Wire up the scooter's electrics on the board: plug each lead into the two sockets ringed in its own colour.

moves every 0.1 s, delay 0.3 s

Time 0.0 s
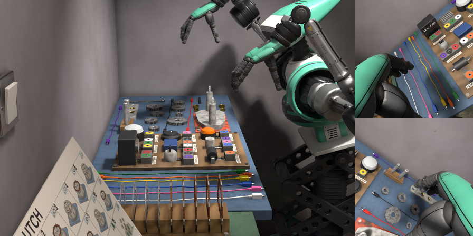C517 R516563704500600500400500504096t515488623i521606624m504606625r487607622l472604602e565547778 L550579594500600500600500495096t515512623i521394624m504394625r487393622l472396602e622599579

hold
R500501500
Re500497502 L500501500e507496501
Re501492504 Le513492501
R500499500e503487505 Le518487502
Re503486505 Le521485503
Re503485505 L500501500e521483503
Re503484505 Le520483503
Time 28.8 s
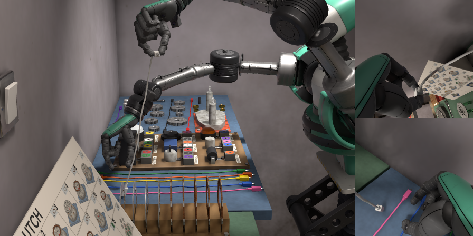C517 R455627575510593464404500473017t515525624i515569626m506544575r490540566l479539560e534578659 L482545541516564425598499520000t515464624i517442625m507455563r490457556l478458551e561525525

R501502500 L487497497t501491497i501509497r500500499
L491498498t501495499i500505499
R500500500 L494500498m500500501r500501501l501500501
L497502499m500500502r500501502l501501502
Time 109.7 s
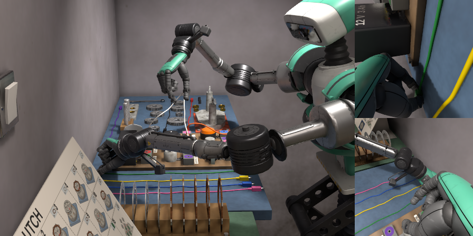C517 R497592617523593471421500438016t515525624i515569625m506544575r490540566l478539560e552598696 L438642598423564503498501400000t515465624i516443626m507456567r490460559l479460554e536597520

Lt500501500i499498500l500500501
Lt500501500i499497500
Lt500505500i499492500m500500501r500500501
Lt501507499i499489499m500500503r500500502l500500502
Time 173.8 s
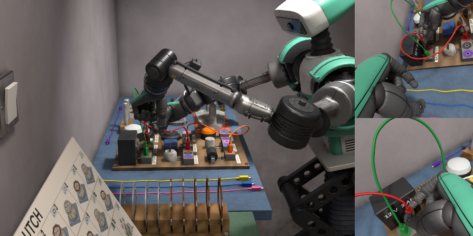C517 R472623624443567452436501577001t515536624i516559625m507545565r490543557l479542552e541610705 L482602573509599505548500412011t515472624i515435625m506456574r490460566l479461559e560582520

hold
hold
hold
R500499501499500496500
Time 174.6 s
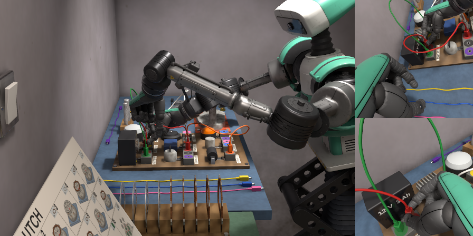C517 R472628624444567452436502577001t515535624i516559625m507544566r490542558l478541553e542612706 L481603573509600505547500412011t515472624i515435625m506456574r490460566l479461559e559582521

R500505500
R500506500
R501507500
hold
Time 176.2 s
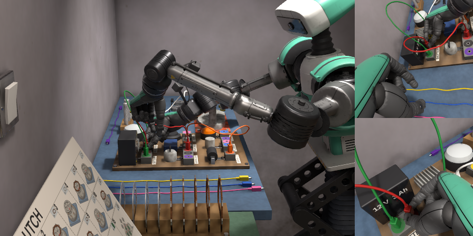C517 R472632625448569450436507576000t516537624i516557624m507545564r490543557l478541552e543614706 L481603573508600505547500412011t515472624i515435625m506456574r490460566l479461559e559582521

R500515499501490498500
R500514498501493498500
hold
hold
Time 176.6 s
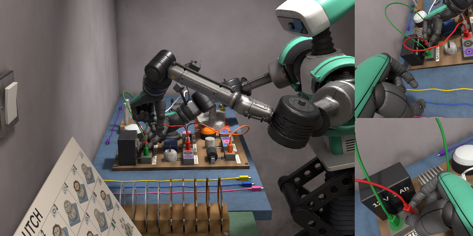C517 R472633625454568443426506567000t519537624i517557624m507545563r490543556l478541551e545613712 L482603573508600505547500412011t515472624i515435625m506456574r490460566l479461559e559582521

hold
R501507498500500499500t498521492i503481492
R500501500t499507498i501493498
R500501500500500500500t500499500i501500500
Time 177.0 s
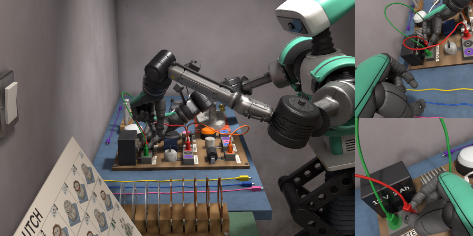C517 R472633625457568441422506563000t520537624i516557624m507545563r490543556l478541551e546613714 L482603573508600504547500412011t515472624i515435625m506456574r490460566l479461559e559582521

R500501499501500499500t500499500i500501500
R500498498506501496500t500499500i500502500
R499492497511503493500t500498500i500502500
R498489496514503491500t500497500i500503500
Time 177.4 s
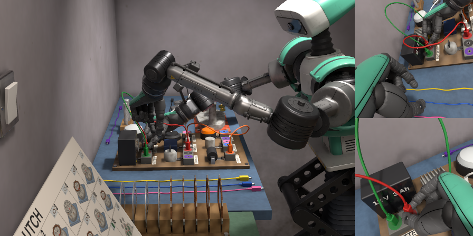C517 R472633625457568441422506563001t520535624i516558625m507545563r490543556l478541551e546613715 L481603573509600505547500412011t515472624i515435625m506456574r490460566l479461559e559582521

R498490496514503491500e484480475
R498490497514503491500t498496500i499502500m500499504r500499502l501498502e486479475
R499490497514504491500t497497500i499502500m500499507r501497504l501497503
R499490497515504490500t496498500m499499507r500498506l501499505
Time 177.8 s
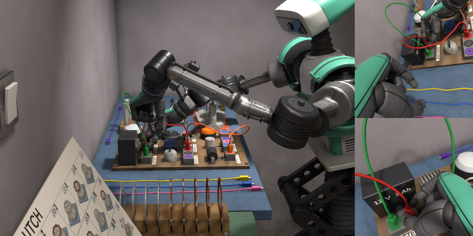C517 R472631625462578451425505566005t520533624i516561625m507545563r490543556l478541551e542610709 L481603573509600505547500412011t515472624i515435625m506456574r490460566l479461559e559582521

R500500500500500500500t497499500i500501500m499500503l500500504 L500500500
Rt498499500m500500502l500500502
Ri500501500m500500502r500500502l500500502
R500500500r500500502
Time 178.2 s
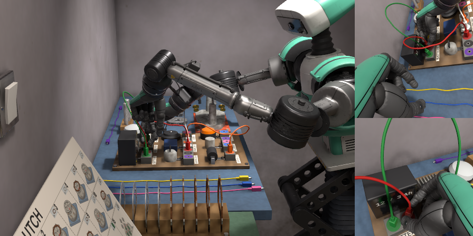C517 R472628625468587463427502569009t517529624i515564625m507543569r490540560l478539554e538604702 L481602573508600505547500412011t515472624i515435625m506456574r490460566l479461559e559582521

Rm500500502r500500502l501500502
Rm500500502r500500502
Rl501500501e498491503
Rl500500501e495477506
R500500500m500501501
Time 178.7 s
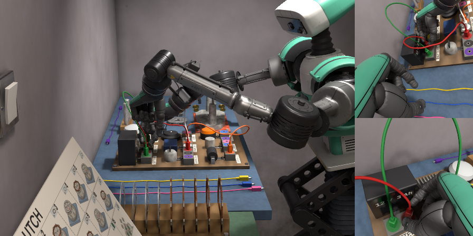C517 R471629625468587463427502569011t516529624i516566625m506543572r490540564l478539558e538604702 L481602573509600505547500412011t515472624i515435625m506456574r490460566l479461559e559582521

hold
hold
hold
hold
R500501500
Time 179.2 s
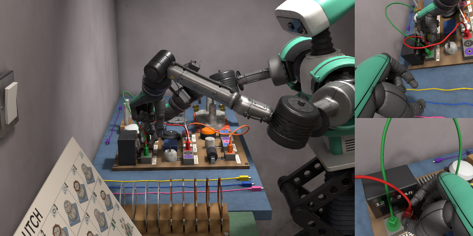C517 R471629625468587463427502569011t516529624i516566625m507544574r490540566l478539560e538603702 L481603573509600505547500412011t515472624i515435625m506456574r490460566l479461559e559582521

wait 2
R500499500501500499500
R499497499504501497500
R499494498507503495500
R499501500500500500500
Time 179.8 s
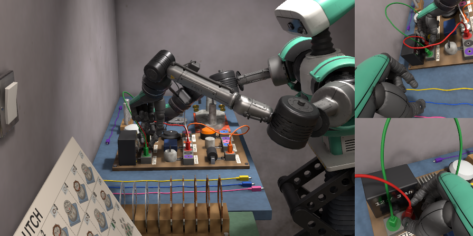C517 R471629625468587463427502569011t516529624i516566625m507544574r490540566l478539560e538604702 L481603573509600505547500412011t515472624i515435625m506456574r490460566l479461559e559582521

hold
hold
hold
R500500500
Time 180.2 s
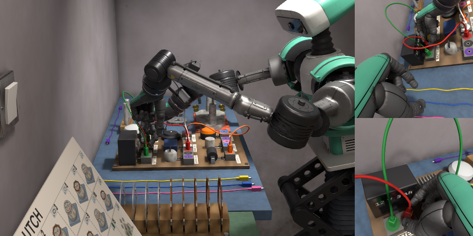C517 R471629625469588465428502569011t516529624i516566625m507544574r490540566l478539560e538603701 L481602573508600505547500412011t515472624i515435625m506456574r490460566l479461559e559582521

hold
R502498502
R504496504
R507492508
R511488511
R513486513
R514486513
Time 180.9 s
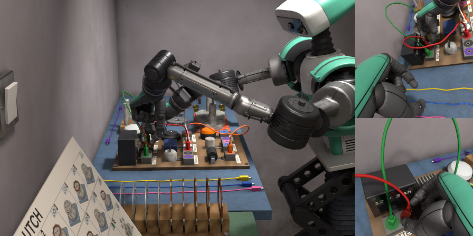C517 R472628625469588465428502569011t516529624i516566625m507544574r490540566l478539560e538603702 L481603573508600505547500412011t515472624i515435625m506456574r490460566l479461559e559582521

R510490509
R505495504
hold
hold
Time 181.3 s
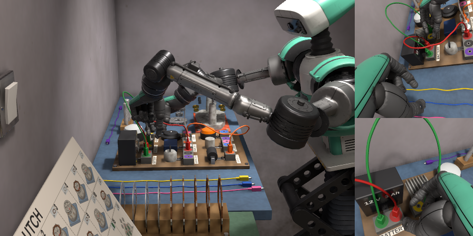C517 R476624629469588465428502569011t516529624i516566625m507544574r490540566l478539560e539602707 L481603573509600505547500412011t515472624i515435625m506456574r490460566l479461559e559582521

Re499494501
R501500499e497482504
Re495471507
Re496466507
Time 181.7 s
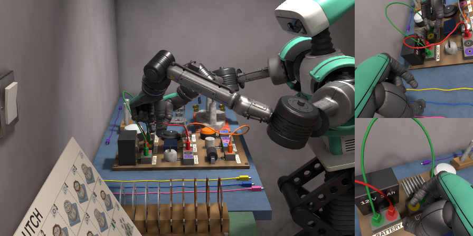C517 R478622631469588465428502569011t516529624i516566625m507544574r490540566l478539560e539602708 L481603573509600505547500412011t515472624i515435625m506456574r490460566l479461559e559582521

Re497464506
Re498463503
Re499464502
Re500470499
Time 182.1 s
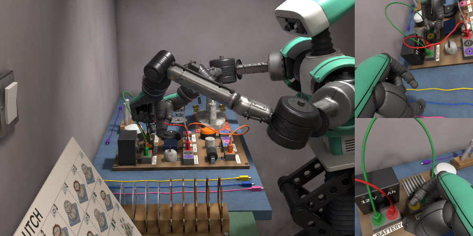C517 R478622631468588465428502569011t516529624i516566625m507544574r490540566l478539560e538593710 L481603573509600505547500412011t515472624i515435625m506456574r490460566l479461559e559582521

hold
hold
hold
hold
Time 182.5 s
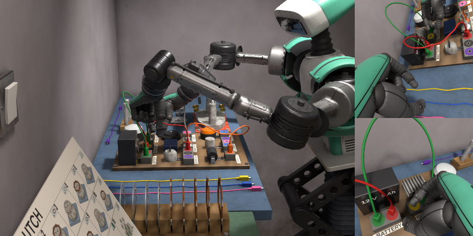C517 R478622631468588465428502569011t516529624i516566625m507544574r490540566l478539560e537579711 L481603573509600505547500412011t515472624i515435625m506456574r490460566l479461559e559582521

R496502496503501498500
R491504491506502496500
R487507486507503495500
R485508485506503496500
R487507487505502497500
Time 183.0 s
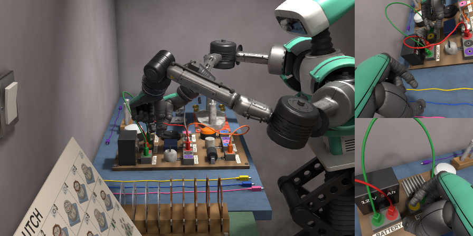C517 R478622631469588465428502569011t516529624i516566625m507544574r490540566l478539560e537578710 L481603573509600505547500412011t515472624i515435625m506456574r490460566l479461559e559582521

R490505491504501498500
R495503495503501499500
hold
hold
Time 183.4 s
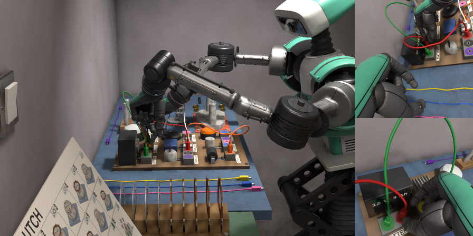C517 R472625625474593475431500572011t516529624i516566625m507544574r490540566l478539560e534578698 L481603573509600505547500412011t515472624i515435625m506456574r490460566l479461559e559582521

hold
R500499501499501500500
R499499501499502500500t499502500i499499500
R499499501499502500500t500504500i500497500
Rt500504500
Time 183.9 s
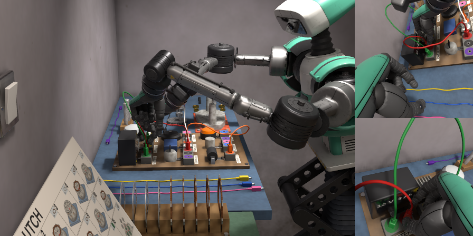C517 R471626624474594477431499573011t516529624i516566625m507544574r490540566l478539560e534578695 L481603573509600505547500412011t515472624i515435625m506456574r490460566l479461559e559582521

Rt500504500i500496500
Rt500504500i500497500
Ri500496500
Rt500504500i501496500
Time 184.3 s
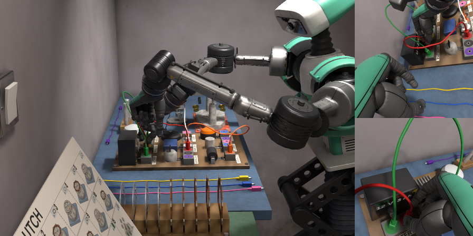C517 R471626624474594477433500574008t515531624i515564625m507544574r490540566l478539560e534578695 L481603573509600505547500412011t515472624i515435625m506456574r490460566l479461559e559582521

Rt500504500i501496500
Rt499504500i500496500
R500500500t500504500i500496500
Rt500501500i500499500
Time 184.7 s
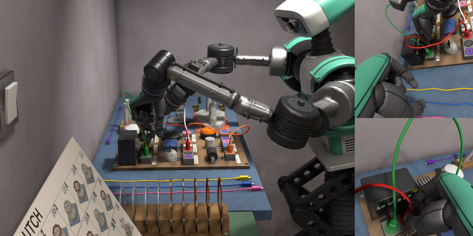C517 R471626624474594477433500574001t515535624i516560625m507544574r490540566l478539560e534578695 L481603573509600505547500412011t515472624i515435625m506456574r490460566l479461559e559582521

Rt501510497i502491497m500500499r500500499l501500499
Rt502519493i503482493m500500497r500500497l501500497
Rt502524490i504477490
Rm500500497r500500497l501500497
R501503500m500500497r500500497
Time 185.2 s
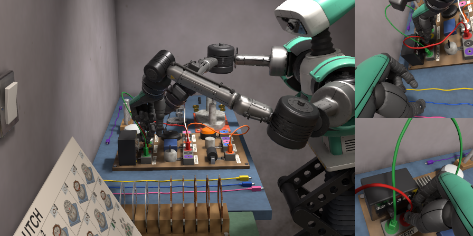C517 R471626624474594477433500574000t515539625i516556625m507544574r490540565l479539559e534578695 L481603573509600505547500412011t515472624i515435625m506456574r490460566l479461559e559582521

R502505500m500500497l501500498
R502508500m500500497r500500497l500500498
R502511500500499499500
R501513500500496499500t502523490m500500497r500501497l500500498e500502504
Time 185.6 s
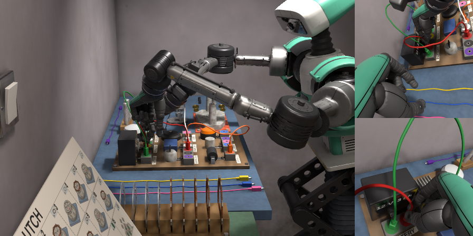C517 R471626624474594477433500574000t515540624i516555625m507544570r490540561l479539555e534578695 L481603573509600505547500412011t515472624i515435625m506456574r490460566l479461559e559582521

R500514501500493499500
R500515501501490499500m500500497r500501498l500501498
R500516501501489498500
R500517500500489498500
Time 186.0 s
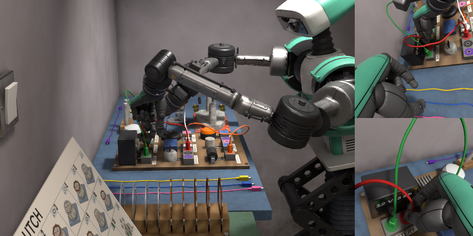C517 R471627624473593476432499573000t516540624i517555625m507544567r490540559l479539553e534579696 L482602573508600505547500412011t515472624i515435625m506456574r490460566l479461559e559582521

R499518500500491498500m500501498r499501499l500501499
R499517500501494498500
hold
Rr500502499l500501500
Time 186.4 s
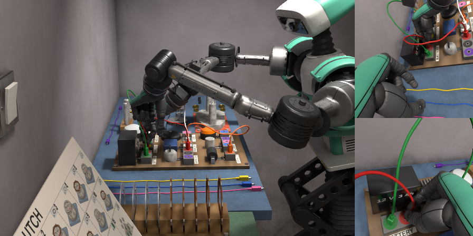C517 R471627625476593472422499563000t516540624i517555625m507544564r490541557l478540552e534579700 L482602573508600505547500412011t515472624i515435625m506456574r490460566l479461559e559582521

hold
hold
R501509500500500499500t501520491i503481491m500500501r500500501l500500501
R500503500500500500500t499508496i501492496m500499505r500498504
R500501500t498494499i498506499m500499508r500498507l501499504
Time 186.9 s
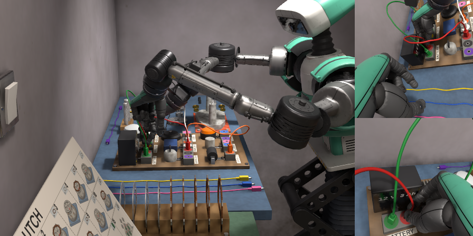C517 R471628624478593471419499559000t517540624i517555625m507545562r490543556l478542551e535579702 L482602573508600505547500412011t515472624i515435625m506456574r490460566l479461559e559582521

R500498500t498489500i498510500m500498508r500498508l501498505
R503490500t499489501i498511501m500500503
R505479500m500500502r500499503e502488503
R509466501t500498500i500502500m499500502r500500502l500500502e503482505
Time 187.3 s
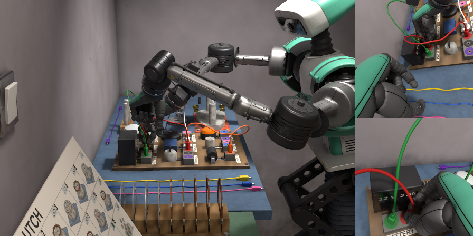C517 R471628624477593471419498559000t516538624i517556624m507544567r490541560l478541553e535579702 L481603573509600505547500412011t515472624i515435625m506456574r490460566l479461559e559582521

R511457501e503479503
R512453501i500499500m500500502l500500502e504478504
R512452500e504478501
R512452500m500500501e504480500 L500498503
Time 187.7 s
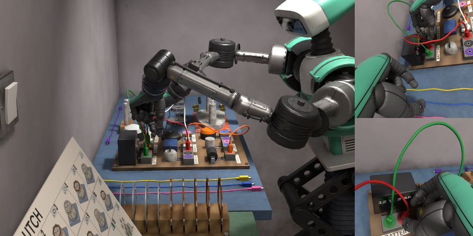C517 R473621624477593471419499559012t515528624i515566625m507544572r490540566l478540557e535575703 L481602573508600505547500412011t515472624i515435625m506456574r490460566l479461559e559582521

R512452500500499499500t500496500i500504500e505479500 L500496506t500503500i500497500
R509455505504497497500t500490500i500509500e505478497 L500493511t500504500
R505457512509494494500t500486500i500514500l501499501e506477499 L500489517
R503463526512491492500e508481506 L500486526
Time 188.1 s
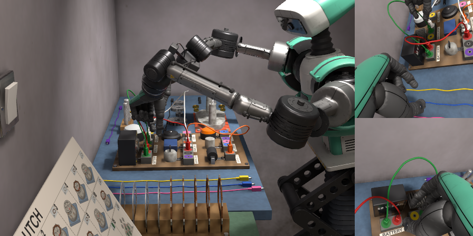C517 R478599624478593471419499559011t515528624i515565625m506543574r490540566l478540559e537567704 L481602573509600505547500412011t515472624i515434625m506456574r490460566l479461559e559582521

R503469539513491492500e510485517 L499485532
R504478550512492493500e512491528 L499486536
R505485554511492494500e513493531 L499486537
R505491555510493495500 L500487537500499500500
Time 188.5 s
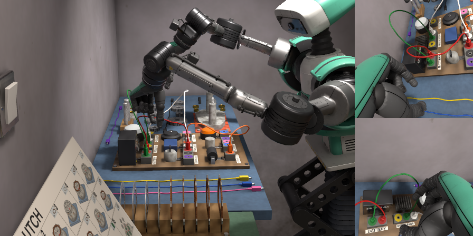C517 R481583632488597481414499551031t515515624i515579625m506543574r490540566l479539560e539558704 L481598581509600505547500412016t515475624i516432625m506456574r490460566l479461559e556580523

R504496555510493496500 L500487537501498499500
R504500556509494496500 L499489536501496499500
R503503556509495496500 L498489536501495498500
R504504556508495497500e522506535 L499490537501494498500
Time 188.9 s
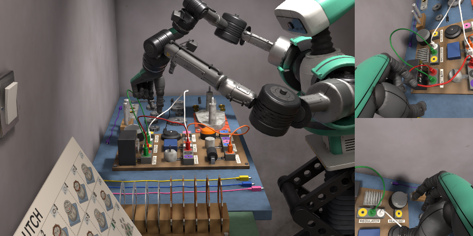C517 R483577654497600495409499542033t515514624i515580625m506543574r490540566l479539560e545555716 L481592596509600504547500412016t515476624i516432625m506456574r490460566l479461559e551578529

R504506556508495497500 L499490538502494498500
R505507556508495497500 L499491537502494498500
R504509555508495497500 L499491537502494498500e490490520
R504510555508495498500 L499492537502493498500
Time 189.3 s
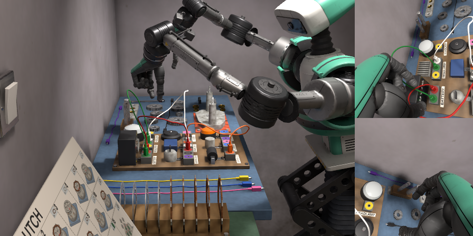C517 R485579677502600506406499535033t515514624i515580625m506543574r490540566l479539560e552558730 L480588611511599507553499416016t515476624i516432625m506456574r490460566l479461559e545575537

R504511555508496498500 L499493538502493498500
R504512555508496498500 L500494538502494498500
R504513554508496498500e528510521 L500495538502494498500
R504514554507495498500 L499496537502494498500
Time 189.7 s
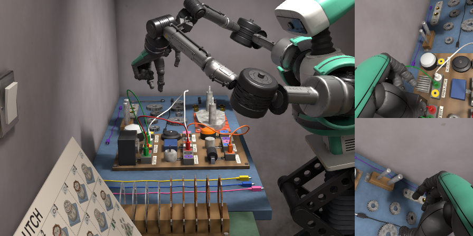C517 R487582699504598517404499528033t515514624i515580625m506543574r490540566l479539560e562562742 L480585626514599510561500421016t515476624i516432625m506456574r490460566l479461559e541571545

R504514554507495499500 L499497537502494498500
R504515554508496499500 L499498538502494499500e494492526
R504516553508496499500 L499499538502494499500e495493526
R504517553508496499500 L500501538502493498500e497493525
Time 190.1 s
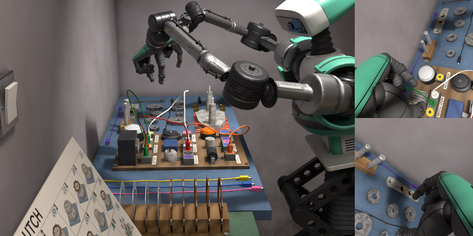C517 R489587719506596527403500523033t515514624i515580625m506543574r490540566l479539560e573567751 L480583639516598513566499425016t515476624i516432625m506456574r490460566l479461559e537569555

R504518553508495499500 L499503537502493498500
R504519553508495499500 L499505537502493498500
R505520552508495499500 L499507537503493499500
R504521552508495499500 L500510536503492499500
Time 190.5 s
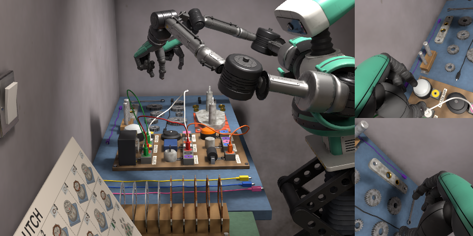C517 R491594744506592538401500516033t515514624i515580625m506543574r490540566l479539560e583573757 L479583657518597518574499432016t515476624i516432625m506456574r490460566l479461559e535566566

R504522551509495499500 L499514535503492498500
R504524551510495500500 L500518532503492498500
R504526550510494500500 L500522530503492498500
R504528549510494500500 L500526526503491499500e500506514
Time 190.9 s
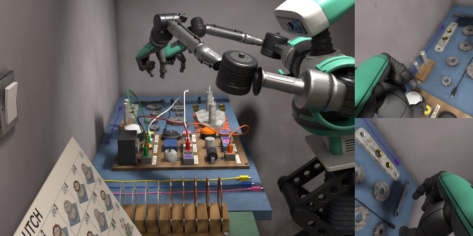C517 R492602765504587548400500509033t515514624i515580625m506543574r490540566l479539560e593578760 L479586671518596523580499440016t515476624i516432625m506456574r490460566l479461559e534566577

R504529546511493501500 L499530522504492499500
R504530541512493501500 L500531515503493499500
R504531534512492501500 L500530509503493498500
R503527523511493501500 L500524505502494499500
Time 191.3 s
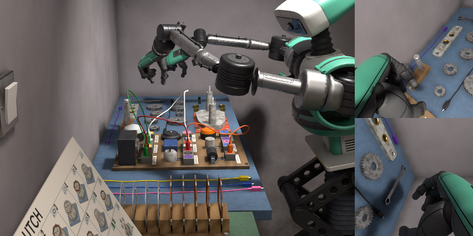C517 R494613786501580560400500501033t515514624i515580625m506543574r490540566l479539560e600581761 L479596683518594529586499450016t515476624i516432625m506456574r490460566l479461559e534569585

R502522513509494501500 L500521502502496499500
R501515506507496501500 L500514501501497500500
R501510503505497501500 L500510500501498500500
R501505500 L500505500
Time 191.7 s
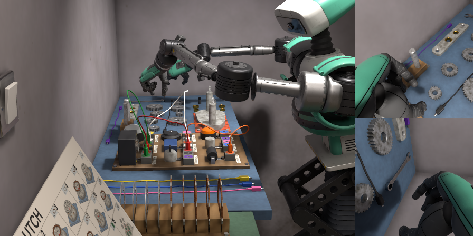C517 R495624799493569572400500490033t515514624i515580625m506543574r490540566l479539560e605583761 L479607688517593533590499457016t515476624i516432625m506456574r490460566l479461559e534574587

hold
hold
hold
hold
